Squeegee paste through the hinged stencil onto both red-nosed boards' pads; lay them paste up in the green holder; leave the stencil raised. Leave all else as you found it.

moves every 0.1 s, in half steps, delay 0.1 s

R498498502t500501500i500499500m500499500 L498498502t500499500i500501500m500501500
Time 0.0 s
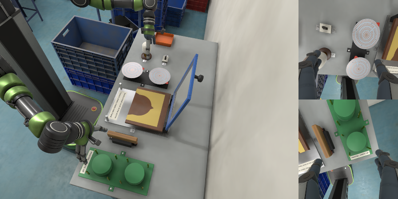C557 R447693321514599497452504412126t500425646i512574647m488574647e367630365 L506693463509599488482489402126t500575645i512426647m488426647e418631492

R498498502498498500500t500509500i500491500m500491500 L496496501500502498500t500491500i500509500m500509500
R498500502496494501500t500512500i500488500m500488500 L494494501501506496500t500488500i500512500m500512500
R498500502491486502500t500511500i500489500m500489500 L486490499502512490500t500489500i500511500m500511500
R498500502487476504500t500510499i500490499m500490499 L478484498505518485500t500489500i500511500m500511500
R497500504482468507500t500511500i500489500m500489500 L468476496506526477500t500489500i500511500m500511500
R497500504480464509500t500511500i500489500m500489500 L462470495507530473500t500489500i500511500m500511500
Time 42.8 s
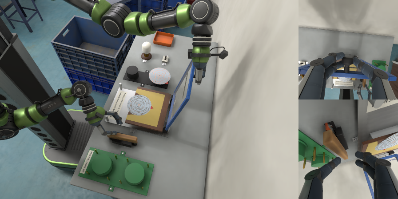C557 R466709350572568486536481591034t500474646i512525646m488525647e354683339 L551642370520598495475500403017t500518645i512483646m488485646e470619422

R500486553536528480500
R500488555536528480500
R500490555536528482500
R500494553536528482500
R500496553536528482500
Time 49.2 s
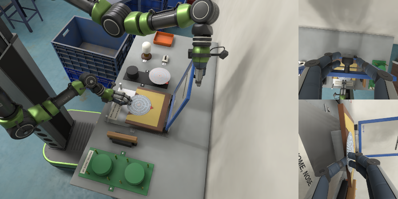C557 R477719389594521475521402495000t500494644i512506646m488506646e368685341 L551642370520598495475500403036t500527645i512474646m488474646e470618422

R487468504497500485500 L480450507499502496500
R481446505493500474500 L466424510498502489500
R479428490491506470500 L446422516495502481500
R486420467491516470500 L427434523494502468500
R502432437492528478500t500526483i500476486m500477487 L422470534495506462500
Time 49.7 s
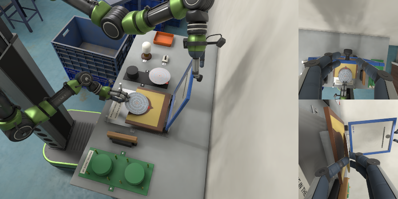C557 R475710389596507473507400498000t500495643i512507646m488506646e367685338 L545630371527596493474500403036t500527645i512474646m488474646e469621422

R521454410494538487500 L430506546501512460500
R532472396497546495500 L449536558509518461500
R536484393498548498500 L462556564515522462500
R536488395500550500500 L470564566519526465500
R533490398500548500500 L470566566521528465500
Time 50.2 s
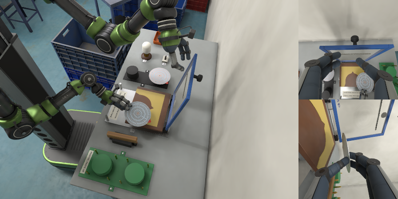C557 R480701369585499447499400501000t500495643i512507646m488506646e367685340 L534633381553585491465512407036t500527645i512474646m488474646e458644426

R530492402500550500500 L470564564520528467500
R530494406500548500500 L470564564520528467500
R529496412500548500500 L470564564520528469500
R528498416500548500500 L471564566522530469500
R525500421500548500500 L470564566524530470500
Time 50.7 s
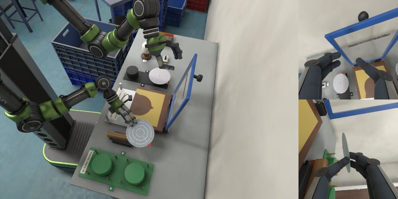C557 R486700348561499421499400501000t500495643i512507646m488506646e375686348 L529647395570571490452535419036t500527645i512474646m488474646e445662435

R524502425500550500500 L471564566524530470500
R521504429500550500500t500525485i500475486m500476487 L472564564524530472500
R521506433500548500500 L472564564523532474500
R518508436500548500500 L472564564523534476500
R515510440500548498500 L472566564525534476500
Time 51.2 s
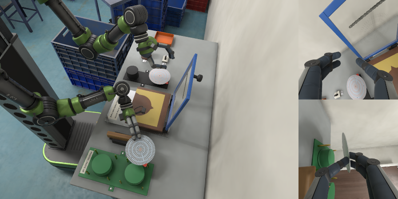C557 R490701332530499404500400501000t500495643i512507646m488506646e391684355 L523660408580557483446558439036t500527645i512474646m488474646e428675445

R515512444500548498500 L472564564525534476500
R512516447500548500500 L471564566524534478500
R511518451502548500500 L471564566524536478500
R508520457502548500500 L471564566524536480500
R507520461502546500500 L474564564524538480500
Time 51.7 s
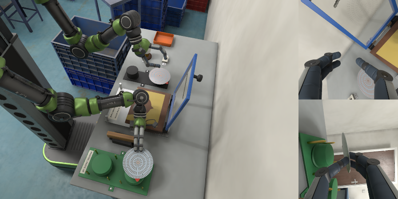C557 R493705320494499400500400501000t500495643i512507646m488506646e410679357 L518674422583548471445576465036t500527645i512474646m488474646e412682454

R506520467500542500500 L474564564524538482500
R503516474500534500500 L474564564523538484500
R501512482500526500500 L471564566523538484500
R498506489502516498500 L471562566523540486500
L473562566523540486500
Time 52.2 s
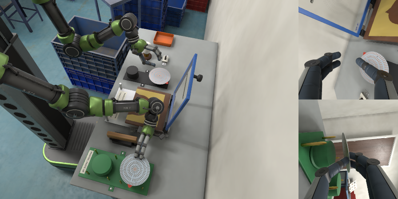C557 R494709314468498405501400502000t500495643i512507646m488506646e428670356 L513688435579544456449586494036t500527645i512474646m488474646e400685458

R496500497 L474562564525540488500
R498498500500500500500 L474564564523540488500
Ri500475485m500475486 L474564564523542488500
L476564565522542490500
L482572554520538491500
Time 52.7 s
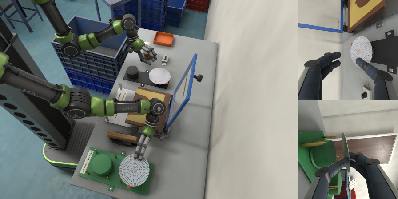C557 R493709314466499406500400501000t500495644i512507646m488506646e430668356 L507701449567545441460589522036t500527645i512474646m488474646e396685460

L489584537515530495500
L497584518509518496500
L502568502
L503542496502502498500
hold
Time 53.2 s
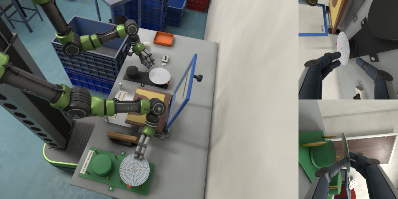C557 R494709314466499406500400501000t500495644i512507646m488506646e430668356 L506717455558548434468588536036t500527645i512474646m488474646e396685461

L498504498502500500500
hold
Rt500524486i500474485
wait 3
R498500498
L498498498
hold
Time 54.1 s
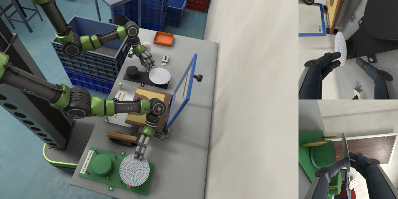C557 R493709314466499406500400501000t500495644i512506646m488506646e430668356 L506719454558549434468587537036t500527645i512474646m488474646e396685461

R498498498
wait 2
R496500499
R496506499502500498500 Lt500496500i500504500m500504500
R496516499507500497500
R498530500511500496500
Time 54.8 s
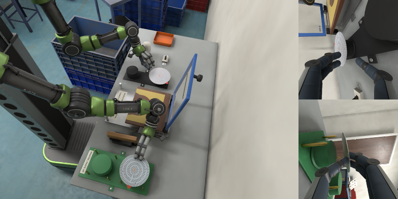C557 R493710314466500406500400500000t500495644i512506646m488506646e430668356 L506719454558549434468587537033t500526645i512475646m488476646e396685461

R498542500515500495500 Lt500496500i500504500m500504500
R498542498518500493500 Lt500500501i500499500m500499500
R498534498518500493500 L498500498t500493498i500505499m500505499
R496524497515500495500 L503500494496500497500t500498500i500502500m500502500
R496518499513500494500 L508502487495500495500t500493498i500505499m500505499
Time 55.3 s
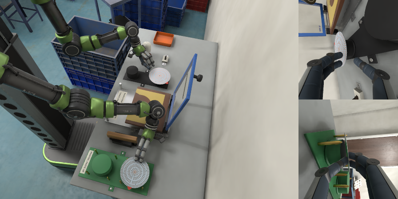C557 R494717314466511406496401490000t500494644i512506646m488506646e429668355 L506719454558549434468587536023t500520645i512480646m488480646e396685461

R498514500511500496500 L516504479489500492500t500501501i500501501m500500501
R498512500511500496500 L522504471488500490500t500495499i500503500m500503500
R498510500511500496500 L521504473488500490500t500502501i500498501m500498501
R496508499509500496500 L516504479490500490500t500502501i500499501m500499501
R496506497507500497500
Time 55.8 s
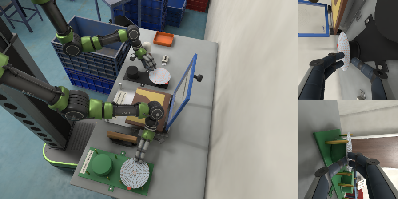C557 R494721314467519408493402482000t500493645i512506646m488506646e428670354 L510720450560540431473592530018t500517645i512482646m488482646e397685461

hold
R498500498 L498498498
hold
hold
Rt500514493i500487493m500487493 Lt500495500i500506500m500506500
Rt500500499i500499500m500499500
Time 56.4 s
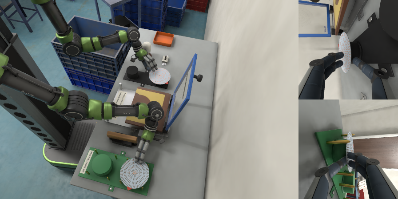C557 R493721313467521408493402480000t500493645i512505646m488506646e427670353 L511720448561537430475593528022t500519645i512481647m488481647e397685461

Rt500499500i500501500m500501500 Lt500495500i500506500m500506500
Rt500498500i500503500m500503500 Lt500495500i500506499m500506499
Rt500497500i500504500m500504500 Lt500495500i500506499m500506499
Rt500493500i500508500m500508500 Lt500495500i500506500m500506500
Rt500493500m500508500 Lt500495500i500505500m500505500
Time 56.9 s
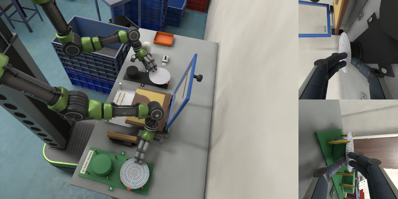C557 R493721313467522408493402480003t500489645i512509646m488509646e427670353 L511720448561537430475593528005t500512646i512490646m488490646e397685461

Rt500495500 Lt500495500i500505500m500505500
Rm500503500 Lt500494497i500504498m500504498
Lt500483490i500513493m500513493
Ri500501500 Lt500473482i500521488m500521488
Lt500472481i500523487m500523487
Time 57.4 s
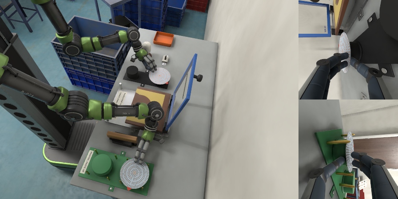C557 R493721313467522408493402480015t500483645i512515646m488516646e427670353 L511720448561537430475593528000t500508645i512493646m488493646e397685461

Li500523487
hold
R499498504502500500500 L498498500498500500500
R501496508507500497500 L498494500495500495500
R503494515511500496500 L498484502490500490500
R504492521518500493500 L498474502481500482500
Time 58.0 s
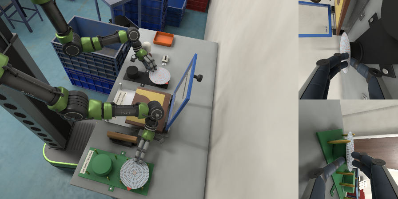C557 R494721314467524409492403478016t500483645i512516646m488516646e427670353 L511719448562535430477594526000t500507644i512494646m488494646e397685461

R507492526522500492500 L498460502474500477500
R509490528524500490500 L498446502467500471500
R509474528526500491500 L494436487469496472500t500475484
R507446528530500489500 L485432459472488474500
R501430518528492489500 L473438424481476482500
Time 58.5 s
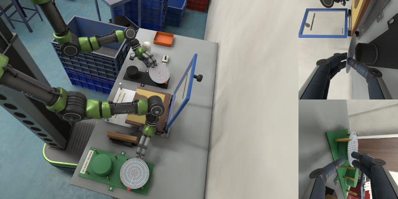C557 R496719320469540414486408462016t500483645i512516646m488516646e425671353 L511709448567509426494600507000t500505643i512494646m488494646e393685460

R486436501524478492500 L459450393490468490500
R469456482513466494500 L443462378497462495500t500476486i500524487m500524487
R460472472505458497500 L432474373498462498500
R459482468498456498500 L423484380498462498500
R461488468496456499500 L417492389498464498500
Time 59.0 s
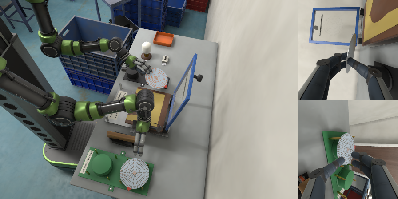C557 R492709319488553416491415448016t500483645i512516646m488516646e414677351 L502701425583502444499600501000t500505643i512494646m488494646e372684458

R463490469494456501500 L412500396498466498500
R461492468494456501500 L406506401498466498500
R461490468492456501500 L400514404498468500500
R461490468492458501500 L393518409498468498500
R464490473492464501500 L392522415500468500500
